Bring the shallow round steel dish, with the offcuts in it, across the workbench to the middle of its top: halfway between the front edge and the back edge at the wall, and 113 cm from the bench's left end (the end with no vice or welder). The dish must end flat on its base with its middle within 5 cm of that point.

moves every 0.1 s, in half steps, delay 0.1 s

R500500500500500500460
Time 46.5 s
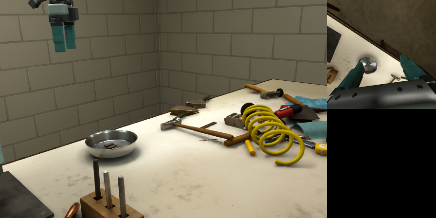C516 R419521488500600500501500600094e400426417

R505500492502500499460
R516500475504500500460
R531502452506500500500
R545504430506500500465
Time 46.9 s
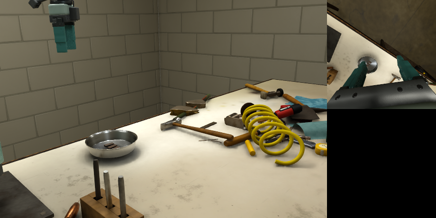C516 R422521484500600502501498600071e400424415

R552508417508500499500
R557514411509500501500
R558520408509500501500
R558526408511500500500
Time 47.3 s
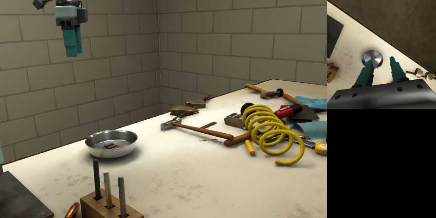C516 R433523468500600508501492600043e404418404

R557536411511500500500
R554546414511500500500
R552556421510500498500
R547566425512500498500
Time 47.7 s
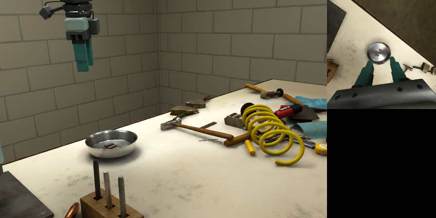C516 R444531449500599516501484599043e411415395

R542576435511500500500
R537586444511500500500
R530596455511500500500
R523604464511500500500
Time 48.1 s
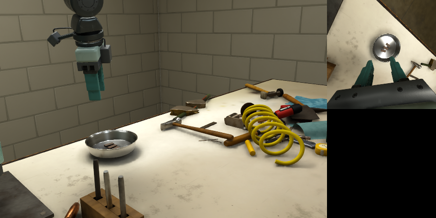C516 R453548437500597524501476597043e425419390

R517602477510500498500
R510596486508500499500
R504576494508500499500
R501556497508500499500
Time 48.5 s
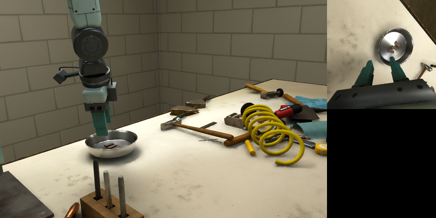C516 R456568432500595530501470595043e447434386

R500532500
hold
hold
R500502500
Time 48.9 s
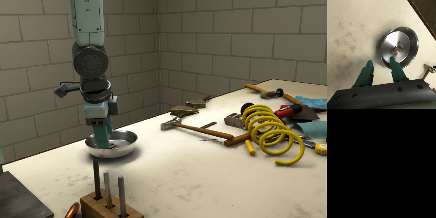C516 R456574432501594533500467594043e455442383

R500516504
R500532513
R498546518
R499550520
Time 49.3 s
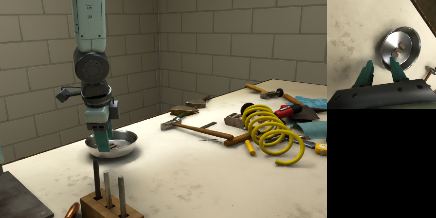C516 R456578434500594533500467594043e457445385

R499544515
R502532512
R500516506
hold
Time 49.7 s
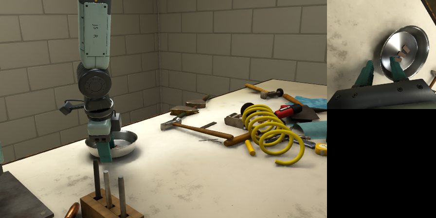C516 R456586437501594533500467594043e460454390

hold
R500498500501500502460
R500500500501500502460
R500500500500500500460
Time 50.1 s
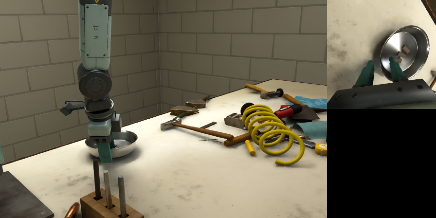C516 R456586437500594533501467594034e461455390

hold
hold
hold
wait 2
R500486500
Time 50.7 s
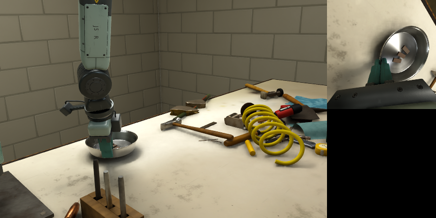C516 R456586437500594533500467594005e461455390

R500472500
R501454502
R502444499
R500448500
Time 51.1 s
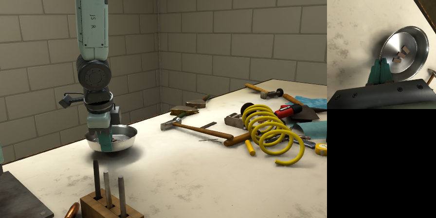C516 R456580437500595533501467595005e458450390

R500464500
R501482502
R501492502
hold
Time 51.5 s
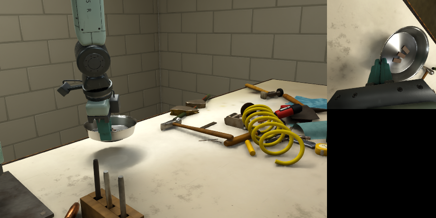C516 R456574437500595533501467595005e454443388

hold
R515498494
R532496488
R554496478
R569496472504500499500
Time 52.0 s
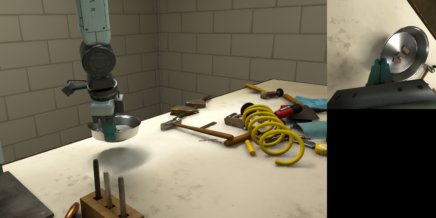C516 R460574435500595533501467595005e454443387

R587496466
R596496460
R602496458502502499500
R598498459
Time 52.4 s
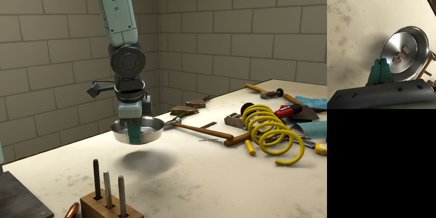C516 R476573429500594533500467594005e459445378

R604498457
R602498458
R602498458
R601498461
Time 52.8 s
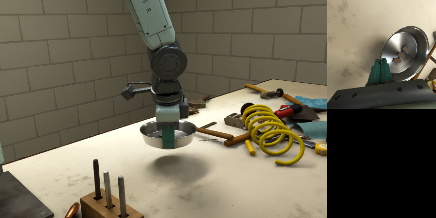C516 R499573420500594533501467594005e463450370

R602498460
R600500459
R602502458
R600504459
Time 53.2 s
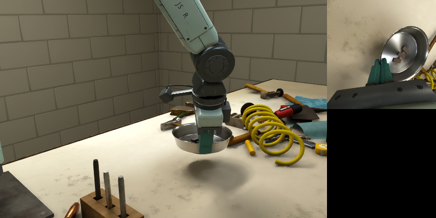C516 R520574411500594533501467594005e468459365

R602508458
R599516461
R584526469
R568536475
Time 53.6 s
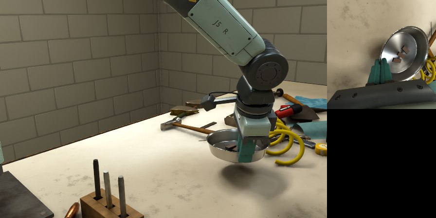C516 R540576403500594533501467594005e474475363

R543540484
R521540492
R508530499
R503518501
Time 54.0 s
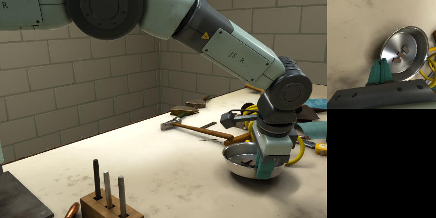C516 R548585400500594533501467594005e476492365

R503506501
R500500500
R500500500
hold
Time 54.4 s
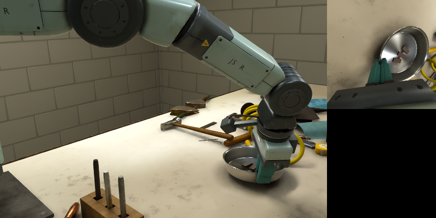C516 R548586400501594534501466594005e476495365

R500502500500500500539
hold
hold
hold
hold
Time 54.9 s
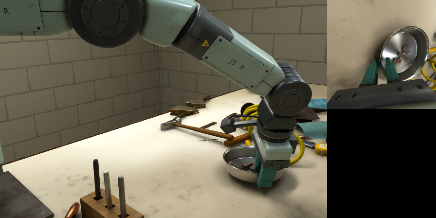C516 R548587400501594533501467594024e476495365

hold
R500498500
R500486496
R500468489
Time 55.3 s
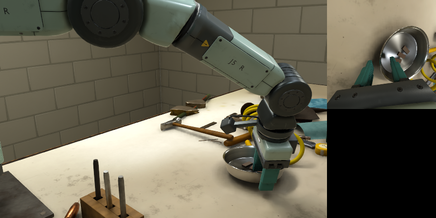C516 R548586400501594534501466594044e476495365

R501446485
R500430483
R499424485
R500426487
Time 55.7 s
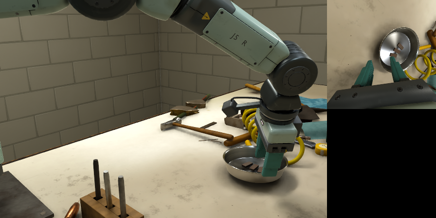C516 R548575397501594534501466594044e475486362

R499444492
R499464496
R498484501
hold
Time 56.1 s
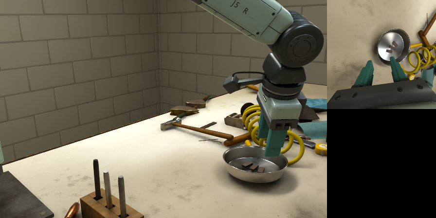C516 R548565395501594534501466594044e474477361

hold
R500500500
hold
hold
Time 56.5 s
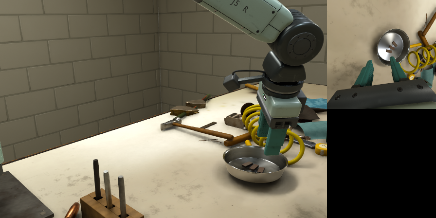C516 R548564396501594534501466594044e474476361

hold
hold
hold
hold
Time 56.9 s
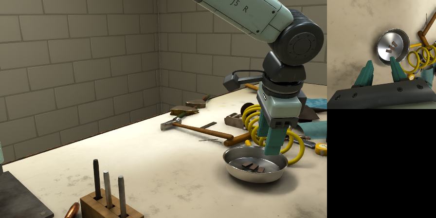C516 R548564396501594534501466594044e474476361

done
